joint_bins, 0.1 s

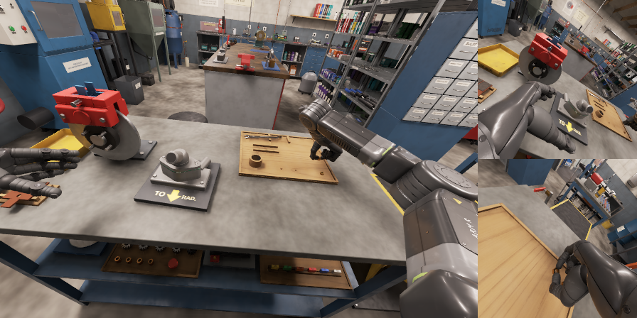R joints 96 66 -76 78 51 -112 109, 510 -578 39, 0 0 -100, -28 -96 0, 2, tips 18 34 106, 19 58 108, 6 44 64, -10 42 58, -21 41 53. L joints 52 33 -5 114 76 -78 67, 533 134 184, -4 -93 -37, -100 1 9, 96, tips 15 12 123, 21 -106 124, 4 -106 125, -13 -107 122, -28 -104 102. Torso joints 149. Base. Head -26 28. Camera 187 -41 436, 68 -38 -62, -42 -90 9

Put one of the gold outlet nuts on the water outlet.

128 128 128 128 128 128 128 2 128 128 128 128 128 128 128 128 128 128 128 128 128 128 128 128 128 128 128 128 128 128 255 128 128 128 128 128 128 128 128 128 128 128 128 128 128 128 128 128 128 128 128 128
